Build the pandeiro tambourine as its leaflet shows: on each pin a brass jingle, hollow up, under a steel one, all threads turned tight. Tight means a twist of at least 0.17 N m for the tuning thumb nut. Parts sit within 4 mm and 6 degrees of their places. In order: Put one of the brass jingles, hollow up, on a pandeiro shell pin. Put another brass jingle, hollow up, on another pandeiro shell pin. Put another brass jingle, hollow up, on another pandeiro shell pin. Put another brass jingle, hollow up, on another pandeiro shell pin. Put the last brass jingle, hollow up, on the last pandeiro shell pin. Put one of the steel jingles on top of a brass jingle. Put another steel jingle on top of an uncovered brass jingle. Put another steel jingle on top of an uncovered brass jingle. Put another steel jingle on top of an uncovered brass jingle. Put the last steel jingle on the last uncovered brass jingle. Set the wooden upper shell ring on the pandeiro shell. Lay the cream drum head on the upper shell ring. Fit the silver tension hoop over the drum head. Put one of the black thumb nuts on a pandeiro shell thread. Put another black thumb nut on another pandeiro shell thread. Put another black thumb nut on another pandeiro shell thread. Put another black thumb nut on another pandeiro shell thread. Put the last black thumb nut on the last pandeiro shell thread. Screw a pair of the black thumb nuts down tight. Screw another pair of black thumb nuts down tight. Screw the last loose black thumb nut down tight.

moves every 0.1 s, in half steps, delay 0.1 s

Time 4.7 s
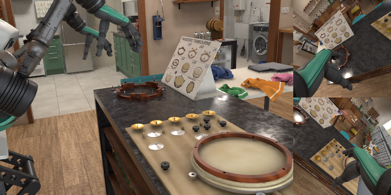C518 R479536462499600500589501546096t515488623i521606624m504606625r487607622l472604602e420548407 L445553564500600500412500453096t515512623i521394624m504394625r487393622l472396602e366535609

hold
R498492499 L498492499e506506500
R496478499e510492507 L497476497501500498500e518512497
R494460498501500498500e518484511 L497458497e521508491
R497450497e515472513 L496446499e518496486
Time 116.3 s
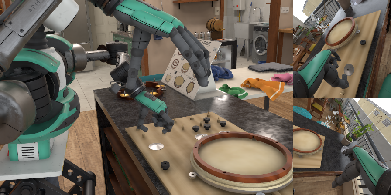C518 R508536362504600499599496489096t515488623i521606624m504606625r487607622l472604602e435542319 L504602457500600500406500535031t516485608i516421608m506457574r490460566l479461559e468550551

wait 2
L498516499
L498532499
L500540500
L500540500
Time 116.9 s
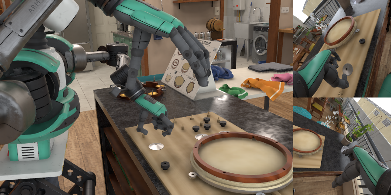C518 R508536362504600499599496489096t515488623i521606624m504606625r487607622l472604602e435542319 L504606457500600500406500534031t516485608i516421608m506457574r490460566l479461559e468552550

L497538501
L499528502
L500516500
hold
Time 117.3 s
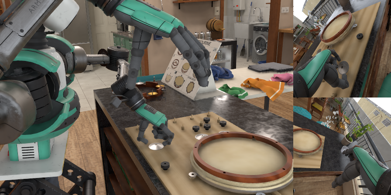C518 R508536362504600499599496489096t515488623i521606624m504606625r487607622l472604602e435542319 L504614457500600500406500535031t516485608i516421608m506457574r490460566l479461559e467557550

hold
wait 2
L499502502
hold
L500504500
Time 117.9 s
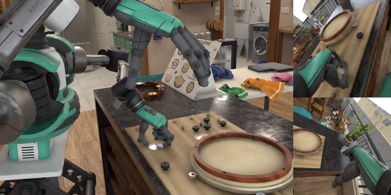C518 R508536362504600499599496489096t515488623i521606624m504606625r487607622l472604602e435542319 L503615457500600500406500534031t516485608i516421608m506457574r490460566l479461559e467557550

hold
hold
Lt500498499i500503500
Lt501496499i501505500
hold
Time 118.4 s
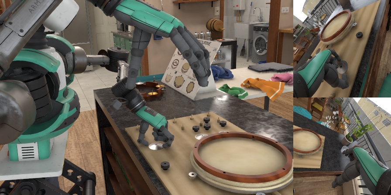C518 R508536362504600499599496489096t515488623i521606624m504606625r487607622l472604602e435542319 L504615457500600500406500535029t516484607i516423608m506457574r490460566l479461559e467557550

Lt501495500i501505500
Lt500496499i501504499m500500499r500500499
L498502499t500491498i501508497m500500497r500500497l500500497
Lt500488496i502512495l501500497
Lt500488497m500500497r500500497
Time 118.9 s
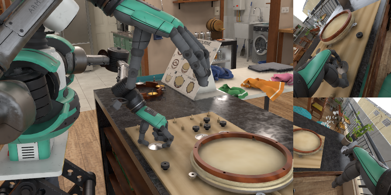C518 R508536362504600499599496489096t515488623i521606624m504606625r487607622l472604602e435542319 L504615457500600500406500534027t517482607i516424608m506457573r490460565l479461559e467557550

L500502500m500500497r500500497l501499498
Lm500500497l500500498
Lm500500497r500500497l500500498
Lm500500497r500500497l500500498
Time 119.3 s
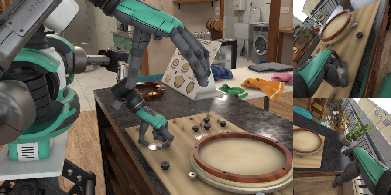C518 R508536362504600499599496489096t515488623i521606624m504606625r487607622l472604602e435542319 L503615457500600500406500535027t517482607i516423608m506457569r491460561l479460555e467557550

hold
L500500500t499491498i501510497m500500498l500500499
Lt500497499i500504499m500500501r500500501
L500502500t500501500i500499500l500500501
Lt500501500i500498500
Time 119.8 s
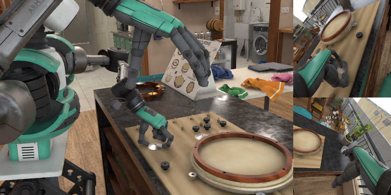C518 R508536362504600499599496489096t515488623i521606624m504606625r487607622l472604602e435542319 L503615457500600500406500535027t517482607i516424608m506457566r491460559l479460553e467557550

L500502500t499502501i500497501
hold
Lt500502501
Lt500502501i500497501
Lt500502501
Lt500503501i500497501
Li499497501
Li499497501
hold
L499502502500504500500
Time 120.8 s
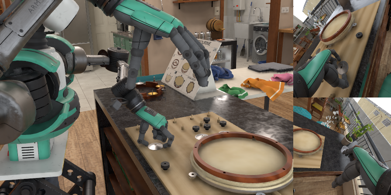C518 R508536362504600499599496489096t515488623i521606624m504606625r487607622l472604602e435542319 L504615457500600500406500535030t516484608i516421608m506457567r491460560l479460554e467557550

L499502502500510500500i500497501
L500500500500516500500t501502501
L502498501499522502500i500498501
L502498501499526502500
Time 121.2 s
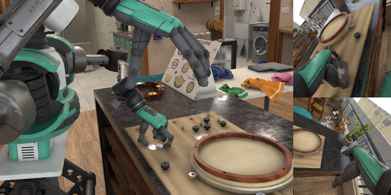C518 R508536362504600499599496489096t515488623i521606624m504606625r487607622l472604602e435542319 L503615457500600500410500543032t517485608i516419609m506457567r491460560l479460554e466557551

L500500500500524500500i500500501
L500500500500518500500t499499499
L500500500500512500500i500501500
Li500502500
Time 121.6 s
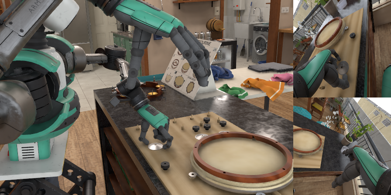C518 R508536362504600499599496489096t515488623i521606624m504606625r487607622l472604602e435542319 L504615457500600500417500556033t517485608i516418610m506457567r491460560l479460554e464555554

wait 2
Li500502499
Li501502499
L499500502
L499500502m500500503r500500502l500500502
Lm500500505r500499504l500501504
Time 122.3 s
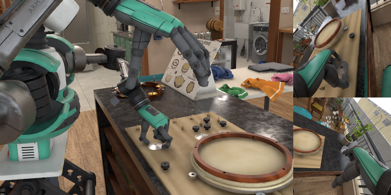C518 R508536362504600499599496489096t515488623i521606624m504606625r487607622l472604602e435542319 L504615457500600500418500557031t516485608i516421609m506457567r491460560l479460554e464555554

Li499500500m500500505
Lm500500504r499499503
Lr499500502l500500502
L500502500
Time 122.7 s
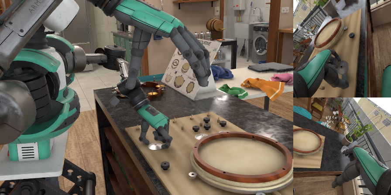C518 R508536362504600499599496489096t515488623i521606624m504606625r487607622l472604602e435542319 L503615457500600500418500557031t516485608i516421609m506457573r490459564l478461558e464555554

Lr500500501
L498504499r500500501
hold
Lt499500500
hold
Li500500499
hold
Lt500498499i500502499
Lt501496499i501505500
Lt501496499
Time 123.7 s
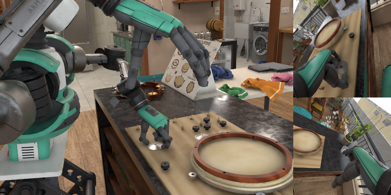C518 R508536362504600499599496489096t515488623i521606624m504606625r487607622l472604602e435542319 L503615457500600500418500557030t515484607i516422607m506457574r490460566l478461560e464556554

Lt501495500i500505501
Lt500499500i500501500
Lt500495499i500504499m500500499r500500499l501500499
Lt500491498i501508497m500500497r500500497l501500497
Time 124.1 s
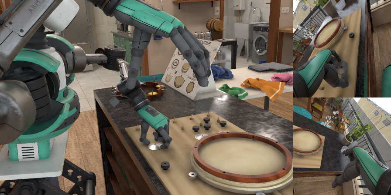C518 R508536362504600499599496489096t515488623i521606624m504606625r487607622l472604602e435542319 L503615457500600500418500557026t516482607i516425608m506457574r490460566l478461560e464556554

L500504500t501488497i502511496
Lm500500497r500500497l501500497
Li502512496m500500497r500500497l501499497
L500502500m500500497
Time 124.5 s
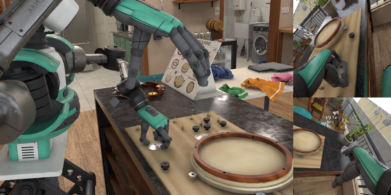C518 R508535362504600499599496489096t515488623i521606624m504606625r487607622l472604602e435542319 L503615457500600500418500557026t516482607i517425607m506457570r490460562l479461556e464556554

Lm500500497r500500497l500500498
Lm500500497r500499497l500500498
L500498500
L500494500m500500497r500499498l500499498
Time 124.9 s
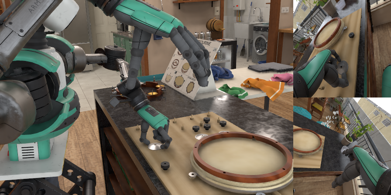C518 R508536362504600499599496489096t515488623i521606624m504606625r487607622l472604602e435542319 L503615457500600500418500557026t516482607i517425608m506457566r490459559l479460553e464556554

L500488500
L500482500
L500476500m500499499r500499499l500499499
L500464504500498500500
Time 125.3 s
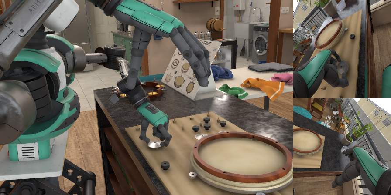C518 R508536362504600499599496489096t515488623i521606624m504606625r487607622l472604602e435542319 L503612457500600500418500557026t517482607i517425608m506457564r490459557l478459552e464555554

L502452510500496500500
L503442520500490500500t500488496m500499499r499499499
L505440537502484501500
L518452564502476501500e463470532
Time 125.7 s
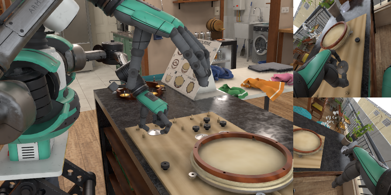C518 R508536362504600499599496489096t515488623i521606624m504606625r487607622l472604602e435542319 L504602460500600500415500553026t517481607i516425608m506455563r490457556l478458551e462550556

L530468588500470500500e445478541
L538482608500468500500e432492543
L540490621500468500500e424496541
L535496627500470500500
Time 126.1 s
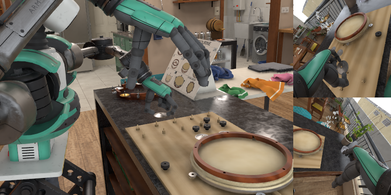C518 R508536362504600500599496489096t515488623i521606624m504606625r487607622l472604602e435543319 L510595480500600500406500533026t517481607i516424608m506455562r490457556l478458551e451546564

L526496627502470501500
L517498627502468501500
L512500628500464500500
L506500630501464498500
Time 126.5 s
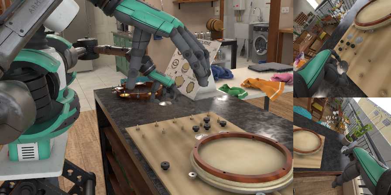C518 R508536362504600499599496489096t515488623i521606624m504606625r487607622l472604602e435542319 L515595508500600499400500510026t517481607i516424608m506455562r490457556l478458551e433547572

L501500632503464499500
L498500632502464501500
L496502631502466501500
L496502631500468500500
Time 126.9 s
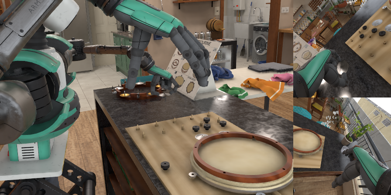C518 R508536362504600499599496489096t515488623i521606624m504606625r487607622l472604602e435542319 L515595537500600500402500483026t517481607i516424608m506455562r490457556l478458551e417547574

L496500631500466500500
L496500631502466501500
L498500632502466501500
L498500632503466499500
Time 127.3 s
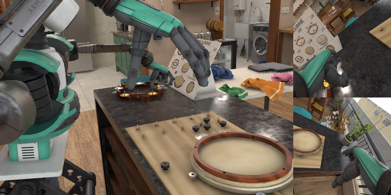C518 R508536362504600499599496489096t515488623i521606624m504606625r487607622l472604602e435542319 L514596566499600500409499459026t517481607i516424608m506455562r490457556l478458551e409547574

L496500631501466498500
L496500631500466500500t499489496
L497500634502466501500
L498502632503468499500
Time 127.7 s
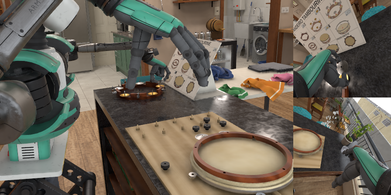C518 R508536362504600499599495489096t515488623i521606624m504606625r487607622l472604602e435542319 L513596595500600499422499437026t517481607i516424608m506455562r490457556l478458551e408547574

L496502631503466499500
L499504626503466499500e545496501
Re500498500 L502506616503470499500e552496500
L503506590503478499500e548496498
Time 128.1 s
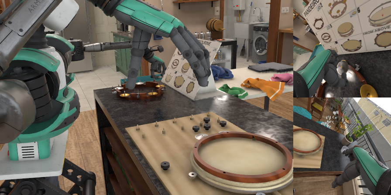C518 R508535362504600499599495489096t515488623i521606624m504606625r487607622l472604602e435542319 L512596622500600499440499420026t516481607i516424608m506455562r490457556l478458551e415548574

L503510558502484501500
L506502528503492499500
hold
hold
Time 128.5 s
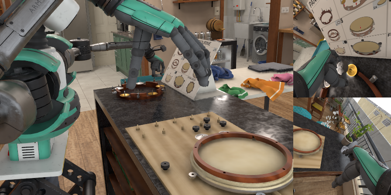C518 R508536362504600499599496489096t515488623i521606624m504606625r487607622l472604602e435542319 L512598634500600499448499415026t516481607i516424608m506455562r490457556l478458551e423547573

hold
hold
hold
L502500501
L503500499
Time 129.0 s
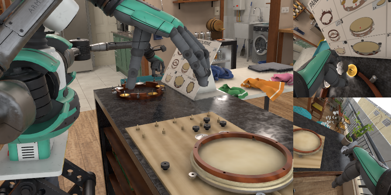C518 R508536362504600499599496489096t515488623i521606624m504606625r487607622l472604602e435542319 L512598633500600500448500415026t516481607i516424608m506455562r490457556l478458551e423547573

hold
hold
L500498500
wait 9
L501518494
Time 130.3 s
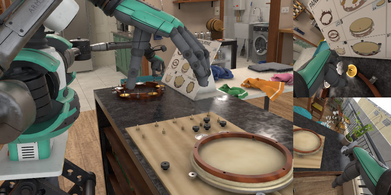C518 R508536362504600499599496489096t515488623i521606624m504606625r487607622l472604602e435542319 L512598633500600500448500415026t516481607i516424608m506455562r490457556l478458551e424547573

L502538488
L503544490
L502540496
L499530497
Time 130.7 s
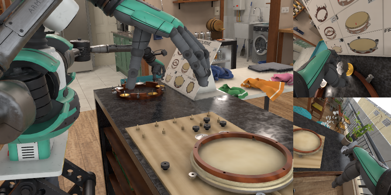C518 R508536362504600499599496489096t515488623i521606624m504606625r487607622l472604602e435542319 L513604632500600500448500415026t516481607i516424608m506455562r490457556l478458551e424549573

L499522497
L500520500
L500520500
L500512500
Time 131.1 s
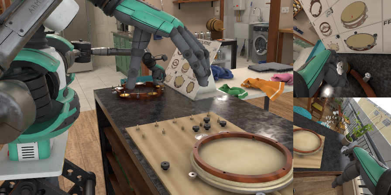C518 R508536362504600499599496489096t515488623i521606624m504606625r487607622l472604602e435542319 L513610631500600500448500415026t516481607i516424608m506455562r490457556l478458551e424550573

hold
Lt498489496
hold
Lt499492497i502510497
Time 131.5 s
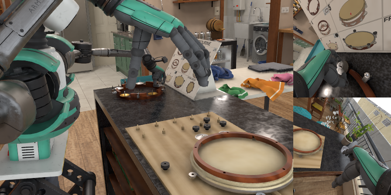C518 R508536362504600499599496489096t515488623i521606624m504606625r487607622l472604602e435542319 L513612631500600500448500415026t516481607i516424608m506455562r490457556l478458551e424550573

Lt501497499i501504499
Lt502501500i499500500
Lt500502501i499499500
Lt500502501i499497500
